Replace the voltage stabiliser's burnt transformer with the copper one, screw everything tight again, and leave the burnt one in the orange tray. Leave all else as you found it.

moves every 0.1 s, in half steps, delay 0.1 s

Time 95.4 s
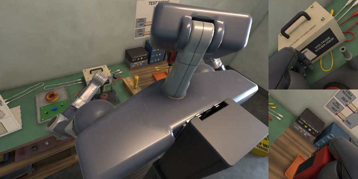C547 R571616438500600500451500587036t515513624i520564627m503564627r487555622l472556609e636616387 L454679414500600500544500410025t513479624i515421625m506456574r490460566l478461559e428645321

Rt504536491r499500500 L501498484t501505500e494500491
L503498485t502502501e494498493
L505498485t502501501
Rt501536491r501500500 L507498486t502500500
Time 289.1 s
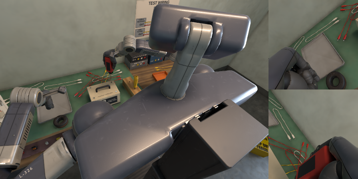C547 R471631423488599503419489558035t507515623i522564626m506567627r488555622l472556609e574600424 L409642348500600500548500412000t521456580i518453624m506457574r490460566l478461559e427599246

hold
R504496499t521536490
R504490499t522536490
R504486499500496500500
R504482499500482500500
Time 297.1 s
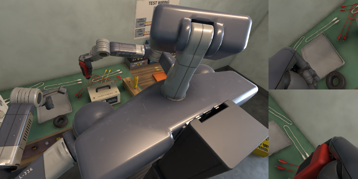C547 R439631408485599498421489560036t516513624i522564627m504564626r488555622l472556609e542597417 L409642348500600500548500412000t521456580i518453624m506457574r490460566l478461559e427599246

hold
hold
R504516497
hold
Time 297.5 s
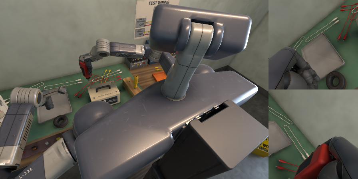C547 R439631408485599498421489560036t516513624i522564627m504564626r488555622l472556609e542597417 L409642348500600500548500412000t521456580i518453624m506457574r490460566l478461559e427599246

R504514497500502500500
R504516499
hold
Rt507536490i498477491
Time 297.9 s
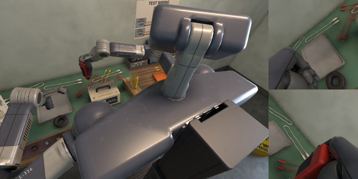C547 R438632408484599499421488561036t514514624i522564627m504565626r488555622l472556609e542597417 L409642348500600500548500412000t521456580i518453624m506457574r490460566l478461559e427599246

hold
Rt511536491
R507518503
R502498502500500500500t517536491m500483494
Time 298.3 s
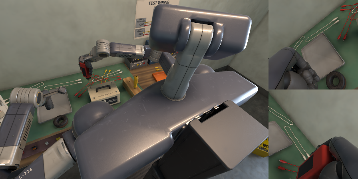C547 R438632407484599498420488559036t507515623i522563626m505567627r488555622l472556609e542597417 L409642347500600500548500412000t521456580i518453624m506457574r490460566l478461559e427599246

hold
Rt520536491i497479492
Rt521536490
hold
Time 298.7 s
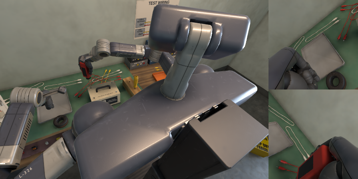C547 R438631407484599498419488558036t507514623i521563626m506567627r488555622l472556609e542597417 L409642348500600500548500412000t521456580i518453624m506457574r490460566l478461559e427599246

R504496499t522537490
R504492501500506500500
R504486501500498500500
R502482500500486500500
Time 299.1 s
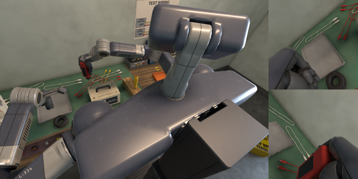C547 R438631407485599498418489556036t509514624i520564626m506567627r488555622l472556609e543598417 L409642348500600500548500412000t521456580i518453624m506457574r490460566l478461559e427599246

R504480499500476502500t522537490m499483493
R502482498500472502500
R501484494500472502500
R501486494498472502500
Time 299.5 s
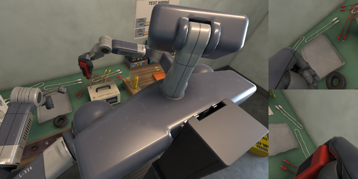C547 R438631408486599495408489537036t517513624i519564626m504564627r488555622l472556609e545601418 L409642348500600500548500412000t521456580i518453624m506457574r490460566l478461559e427599246

R499488494498480500500t513537489m500487494
R501488494500492500500
Rt508537490m500489495
hold
